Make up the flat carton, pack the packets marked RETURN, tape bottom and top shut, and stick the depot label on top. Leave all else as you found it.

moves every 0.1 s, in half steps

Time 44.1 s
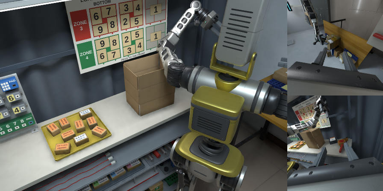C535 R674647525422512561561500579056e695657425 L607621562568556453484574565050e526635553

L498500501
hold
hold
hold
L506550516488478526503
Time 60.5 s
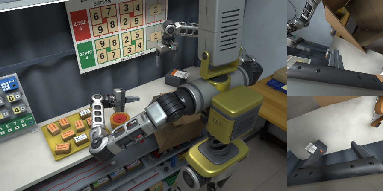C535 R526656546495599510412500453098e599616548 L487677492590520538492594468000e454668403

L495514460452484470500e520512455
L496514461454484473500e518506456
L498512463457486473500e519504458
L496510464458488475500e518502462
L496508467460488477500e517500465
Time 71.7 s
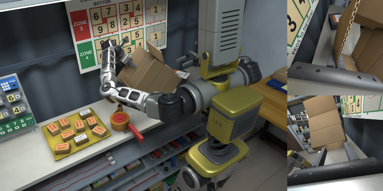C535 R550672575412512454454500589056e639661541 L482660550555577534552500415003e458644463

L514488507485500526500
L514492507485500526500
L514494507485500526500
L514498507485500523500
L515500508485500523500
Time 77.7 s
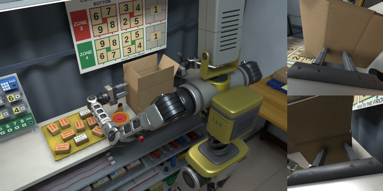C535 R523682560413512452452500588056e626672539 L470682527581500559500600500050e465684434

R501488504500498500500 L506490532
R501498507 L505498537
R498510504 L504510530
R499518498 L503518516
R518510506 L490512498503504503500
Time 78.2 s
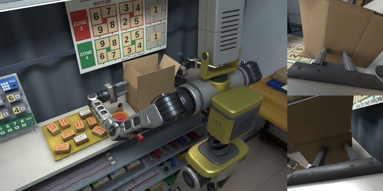C535 R525684562413512452451500587056e625672539 L470684532581500559500600500050e466682440

R541492521500502500503e530484501 L472498485508510509489
R566460536503504495500 L464480478520518527500
R577430540507504486516 L468466477533526546489
R564406533517502467500 L480460483539530553500
R545396522526500450513 L494462490539530553492
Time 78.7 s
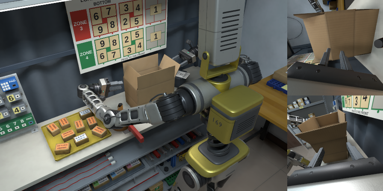C535 R541667570416531456453500588084e636660542 L463677528589517543469591528022e460671447

R535392517531498440500 L499464496539530553500e480448519
R534398516532496442506 L499464496539528553495
R523422502537482454500 L502468493534526547500
R506454485540466467500 L507474489528522539497
R491482471543450477500 L510478487524518532500
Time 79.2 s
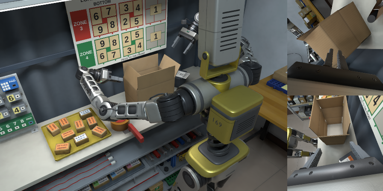C535 R546647571446576464437492578091e629636549 L464668525584544531447557562015e456661450

R485498466543440483503 L511478485522516529496
R481506461542436485500 L513478484520514527500
R479508463542434485500e454470504 L513478484519514526500
R479510463542434485500 L511480483521514525500e485488479
R478508464542434488504e463464500 L511480485521514525496e482484476
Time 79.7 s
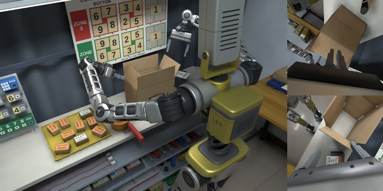C535 R541649560477594476404482521098e616629551 L467663521575559531445529578003e453659445

R476508465541434487500e468458496 L511480485519514526500e486486480
R476506468541434487500e469452494 L513478484519516526495e490488485
R476510468541436487500e466466494 L511480485519514526500
R478520471538442489500e475476495 L511480488516512523500
R483550480526458491500e489500499 L513486494513510515500
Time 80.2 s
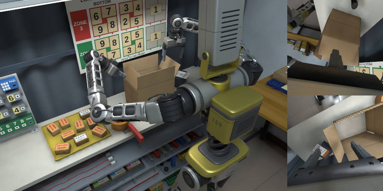C535 R535653552494600505408497460098e608619550 L470657518564570532452503588000e450656440

R491576489515476496500e498522504 L516492500508506509500
R496560495506490498500 L511498504
R499524498
L500500500
hold
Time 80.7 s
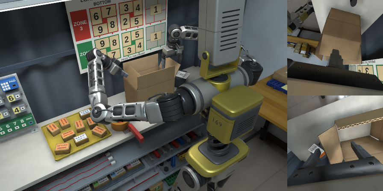C535 R534663551496599509411500454098e608622550 L472656518563571533453500588000e450656440

hold
hold
R481490490500498500500 L506500501
R462482480 L510500502
R454476473 L510500502
R454476473 L511500504
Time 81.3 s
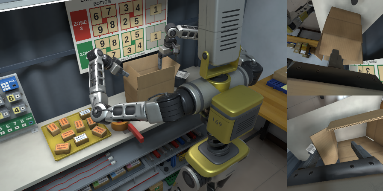C535 R528660547496599509412501453098e601620549 L473656518563571533453500588000e450656441

R454478476 L515500506
R454482476 L518502509
R454492476 L528504515
R457504476 L542506522
R459514479 L548516523
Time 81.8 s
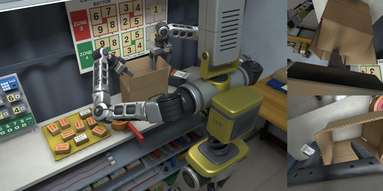C535 R516657541496599509412501453098e588618545 L480657522563571533453500588000e452658444

R463520481 L542528522
R469522484498498501500 L530542517
R474524485e481506493 L516550510
R474532488e481508493 L500554500500498500500
R473542486 L489550493
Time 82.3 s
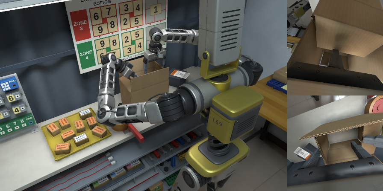C535 R508663537496599509412501452098e581620542 L487667525563570533453500588000e454664444

R477552488 L486534493
R484556493 L489512496
R489548496 L485470504498496501500
R494540499 L477432516498488501500
R500526500 L480412551500474500500
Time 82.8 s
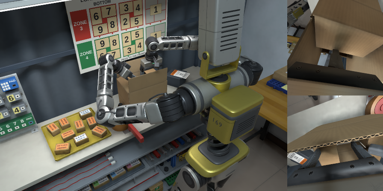C535 R504673534496599510412501452098e577625541 L483664526561571536449500586000e453662444

L488410586500460500500
R503510503 L489414603500456500500
L481426605501460502500
L465462605501474502500
L459500597
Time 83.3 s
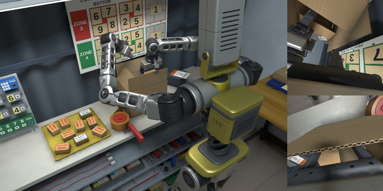C535 R504674534496599509412501452098e577626541 L477645551546571553424500565000e459646462

L472544557500496500500
L495568509
L510554471
L521520454
R503506503 L527510448e476530452
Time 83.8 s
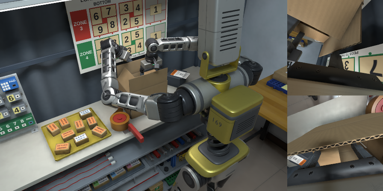C535 R504674534496600509412501452098e577626542 L476654553544571555423499563000e459652461

L532518447
L531532450499502498500
L528546456
L523562462
L514580470
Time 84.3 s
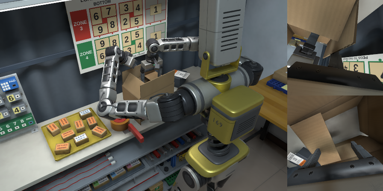C535 R504675534495599509412500452098e577626542 L483657541545569557423498563000e455659449

L507594481
L508608485
L495502504499500498510
L489440517513498500505
L496466511
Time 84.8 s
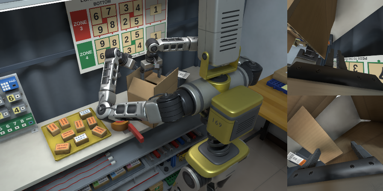C535 R504675534496599509412501452098e577626542 L483657540545568558422498563010e454660448

R499504498
hold
L498500501502500499509
R500490500 L493480498
R500468500498500501495 L482448494502498499514
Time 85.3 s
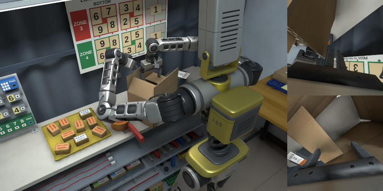C535 R504674534496599509412501452098e577626542 L483656540545567559422497563008e454660448

R509444498 L483426480507486486500
R520426493498500501490 L497426459514470470507
R535412486490506503500 L508440438520454455500
R546400477475514508494e546464514 L515452422519444442508
R553402476455524512500e559480521 L518478409503446435500
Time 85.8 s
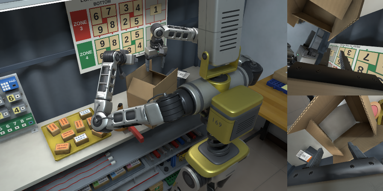C535 R511653532493600500410494457080e584617543 L482639527540544581408517536029e451664431

R555412478436534514493e569506526 L520512405479456431508
R550444495421540514500 L517540405461470428500
R543484514412544513493 L513554403453482425506
R533512527418542508500 L504560418464490431500e537534407
R523524530433534504500 L494560443481494443500e566580442
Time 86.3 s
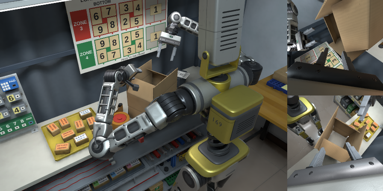C535 R523641532471577443405469506066e603629550 L486648502544541580434575498043e455669401

R516528531443528503500 L484560459492494450500e588606468
R514540538442528502495 L476568465499492449504e604602468
R512566552436532501500 L469588469505492441500e624592461
R507590565436532501497 L464600475510490437503e629578470
R502604568443528501500 L466600484512490443500
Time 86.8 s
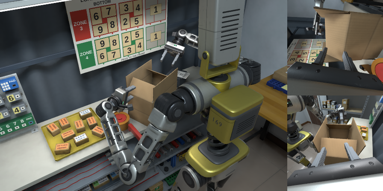C535 R527656545450536421413484547058e614650549 L479668492553513584481598497050e484694392

R494608562454522502500 L479590497509492458500
R490602547464518501500 L500574513506496479500
R489590527474512501500 L514552520
R486572502 L509524514
R483550486497502500497
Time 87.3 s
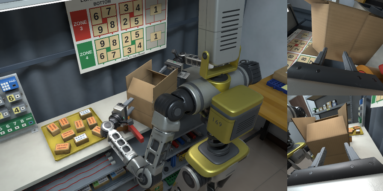C535 R524681555439511422421500562058e605664544 L479685494551498586500600502050e497700394

R488528486 L500500500
R496512495
L501500502499500498500
L500500500
hold
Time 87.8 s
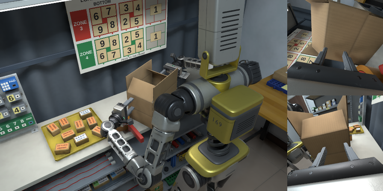C535 R523685553438511422421500562055e604666543 L478685494551499586501600501050e497700394

hold
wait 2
R483498480500498500500e501498502 L506498508498500501500
R469494463e500506497 L513498515
R472494466e501512494 L513498518498500501500
R483496480e501512494 L511498517
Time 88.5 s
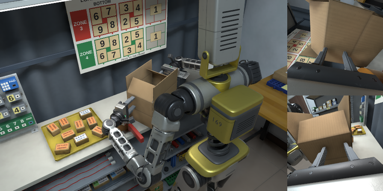C535 R518684547439512421421500561055e605667543 L480684497551500586500600500050e497701395

R495494494e503506497 L509492514
R502488499500502500500e508502501 L510486515500502500500
R511486509502506499500 L511486532500508500500
R522488520500510500500 L512488552500512500500
R525494526500514500500 L511492563500516500500
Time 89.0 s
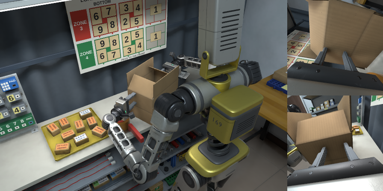C535 R522681551435512425424500565056e609667543 L482682503555500583500600500050e492701401

R522498526500516500500 L507496565500518500500
R515500521500516500500 L500498562500518500500
R510500518500518500500 L494500562500518500500
R503500513500518500500 L489500559500518500500
R496500511500518500500 L485500557500520500500
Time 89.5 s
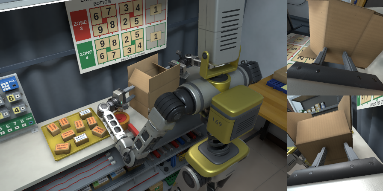C535 R527681559423512437436500577056e620668542 L479681519568500573500600500050e481698420

R491500508500518500500 L479498556500520500500
R487500506500518500500 L477500553500520500500
R484500503500518500500 L477500550500518500500
R483502501498516501500 L478502545500516500500
R486512499498510501500 L489510530500510500500
